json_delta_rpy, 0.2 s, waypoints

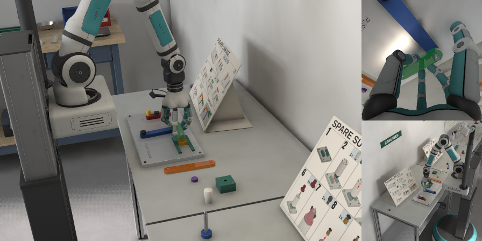R 407 97 51, 0 0 -100, 100 -7 0, 27, tips 0 -22 146, 89 -29 145, 13 17 146, -12 17 146, -89 -29 146. Base. Camera 48 -1421 803, 21 88 -42, 96 -27 -7

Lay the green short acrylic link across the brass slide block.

{"arm": {"position": {"x": -0.7, "y": 0.1, "z": -8.9}, "rotation": {"roll": 0.0, "pitch": 0.0, "yaw": 0.2}, "grip": 0.08, "thumb": {"thumb_x": 0.0, "thumb_y": 11.9, "thumb_z": -6.2}, "index": {"index_x": -0.1, "index_y": 0.1, "index_z": 0.1}, "middle": {"middle_x": -2.2, "middle_y": -10.9, "middle_z": -4.4}, "ring": {"ring_x": 2.0, "ring_y": -9.9, "ring_z": -4.1}, "little": {"little_x": -0.4, "little_y": -0.1, "little_z": -0.5}}}
